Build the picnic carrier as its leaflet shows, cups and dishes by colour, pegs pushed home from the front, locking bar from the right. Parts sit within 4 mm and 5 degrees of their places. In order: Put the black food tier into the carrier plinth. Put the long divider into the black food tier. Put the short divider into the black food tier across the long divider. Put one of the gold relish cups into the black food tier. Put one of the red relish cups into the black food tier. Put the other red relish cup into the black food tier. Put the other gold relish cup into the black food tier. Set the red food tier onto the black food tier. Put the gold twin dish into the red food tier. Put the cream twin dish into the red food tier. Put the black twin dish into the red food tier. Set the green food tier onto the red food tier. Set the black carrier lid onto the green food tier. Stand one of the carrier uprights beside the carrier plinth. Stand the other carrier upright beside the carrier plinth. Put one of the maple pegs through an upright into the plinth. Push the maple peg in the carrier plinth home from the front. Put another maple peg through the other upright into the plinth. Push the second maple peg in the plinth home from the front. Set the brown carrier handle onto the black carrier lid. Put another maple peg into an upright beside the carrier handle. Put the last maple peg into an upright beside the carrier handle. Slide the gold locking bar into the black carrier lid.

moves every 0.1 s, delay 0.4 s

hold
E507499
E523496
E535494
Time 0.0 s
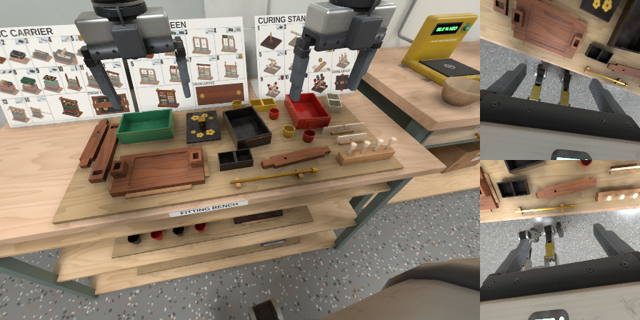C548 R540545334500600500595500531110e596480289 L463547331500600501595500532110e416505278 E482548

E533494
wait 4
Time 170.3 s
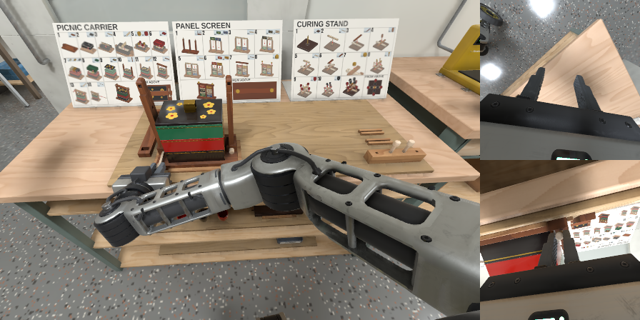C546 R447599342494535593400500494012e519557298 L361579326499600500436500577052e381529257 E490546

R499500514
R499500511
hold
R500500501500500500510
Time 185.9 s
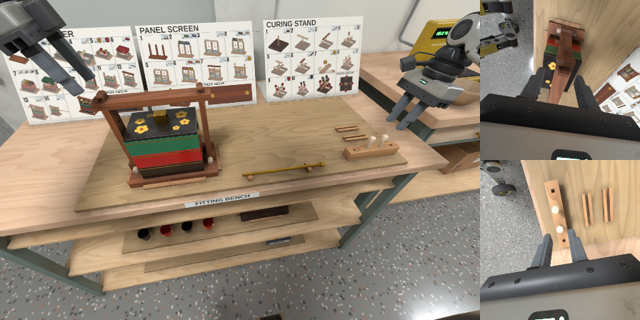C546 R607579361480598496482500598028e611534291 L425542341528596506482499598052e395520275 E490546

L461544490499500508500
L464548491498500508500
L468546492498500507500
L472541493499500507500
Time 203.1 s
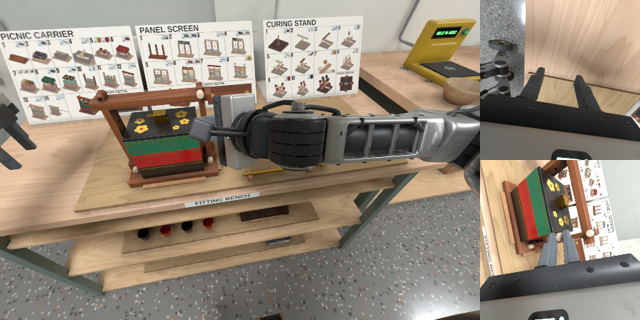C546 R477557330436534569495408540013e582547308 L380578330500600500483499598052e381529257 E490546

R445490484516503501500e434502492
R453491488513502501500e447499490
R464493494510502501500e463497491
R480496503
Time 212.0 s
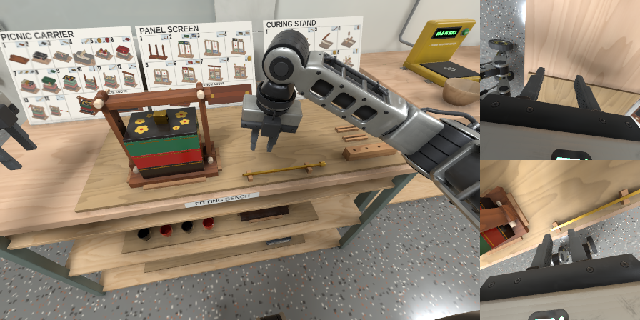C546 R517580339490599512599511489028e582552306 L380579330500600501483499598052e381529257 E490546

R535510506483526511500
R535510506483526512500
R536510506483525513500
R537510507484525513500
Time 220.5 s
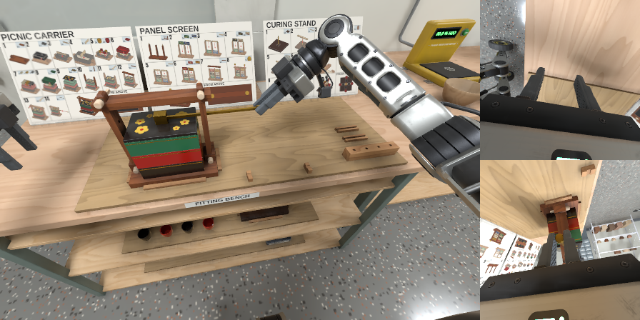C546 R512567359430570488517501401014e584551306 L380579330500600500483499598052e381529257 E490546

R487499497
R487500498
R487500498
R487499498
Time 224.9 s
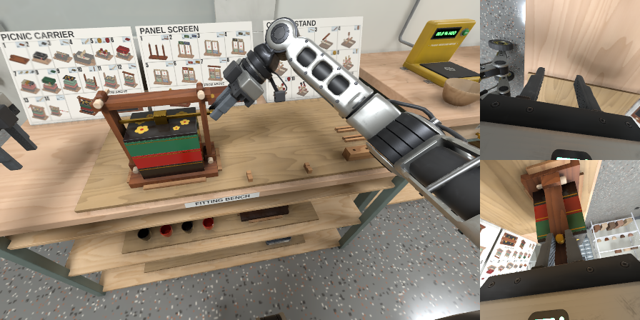C546 R487567355430570487518500402019e570552310 L380579330500600500483500598052e381529257 E490546

R500500500500500500481
R500500500
hold
hold
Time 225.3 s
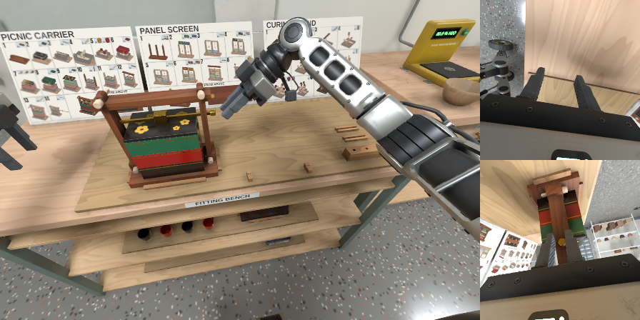C546 R492567356430570487518500402019e573552309 L380579330500600500483500598052e381529257 E490546

R496500499
R490500498
R486500498
R487500498
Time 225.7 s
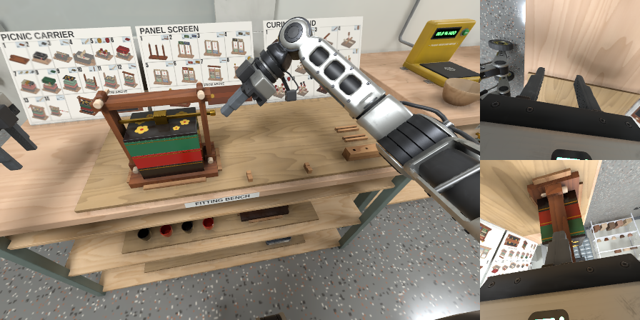C546 R492567356430570487518500402000e573552309 L380579330500600500483500598052e381529257 E490546

R491500498
R496500499
hold
hold
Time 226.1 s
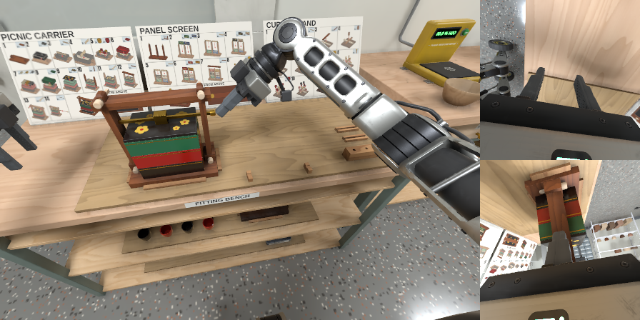C546 R488567355430570487518500402000e570552310 L380579330500600500483500598052e381529257 E490546

R504499501e505497500
R511498502
R521496504
R527492505
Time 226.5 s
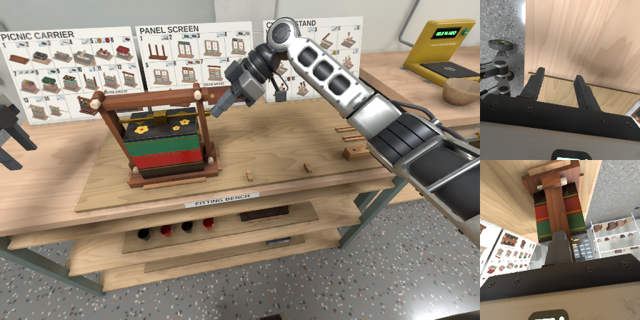C546 R486567355430570487518500402000e569552310 L380579330500600500483500598052e381529257 E490546

R530480506
R528468505500499500540
R521465504500499500540
R514470503500500500540
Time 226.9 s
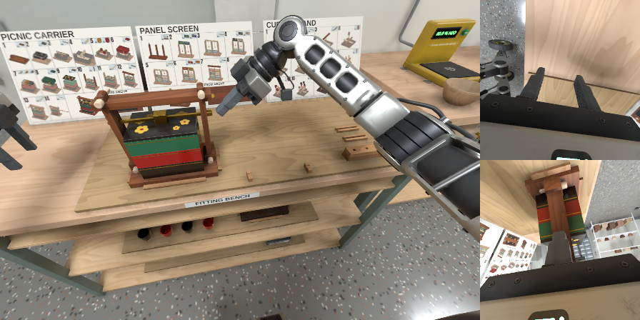C546 R491566356430570488517500402000e573551310 L380579330500600500483500598052e381529257 E490546

R508478502500500500511
R505487501
R502494500
hold
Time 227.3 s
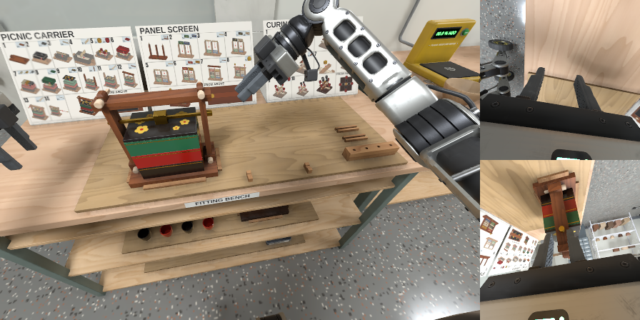C546 R503554358430570487518500402039e577545310 L380579330500600501483499598052e381529257 E490546

hold
R500500500
hold
hold
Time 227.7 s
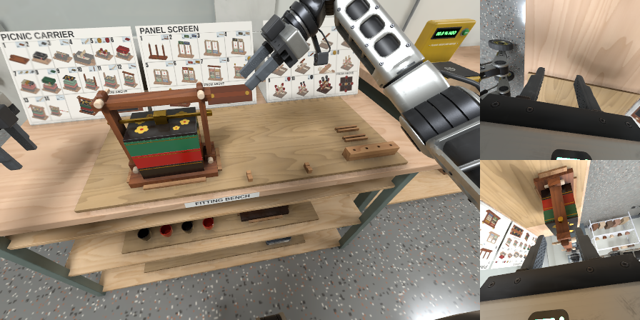C546 R505547358430570487518500402050e578542311 L380579330500600500483500598052e381529257 E490546

hold
hold
hold
hold
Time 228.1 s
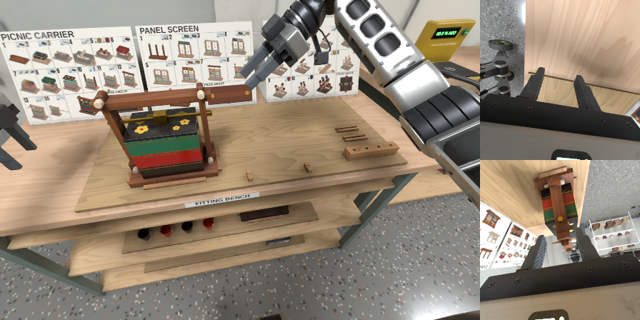C546 R505547358430570487518500402050e578542311 L380579330500600500483500598052e381529257 E490546

hold
hold
hold
hold
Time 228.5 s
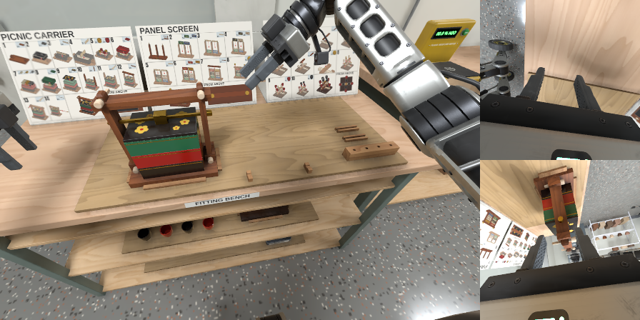C546 R505547358430570487518500402050e578542311 L380579330500600500483500598052e381529257 E490546

done
